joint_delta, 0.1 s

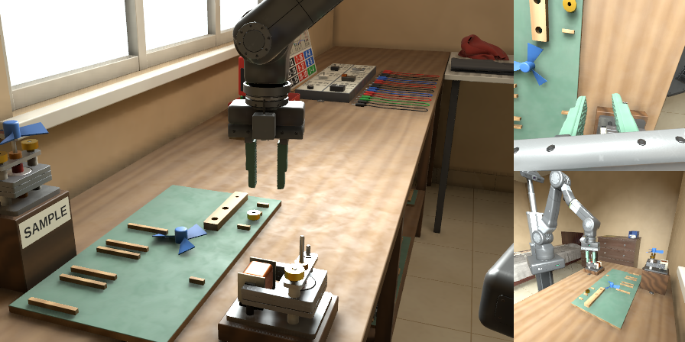R joints -30 37 92 1 51 87, 495 178 150, -1 0 -100, -84 -54 1, 33. Torso joints 491. Base. Camera -18 809 466, 61 -72 -35, -76 -65 0

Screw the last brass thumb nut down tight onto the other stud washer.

R551537469495488507500 B500500500
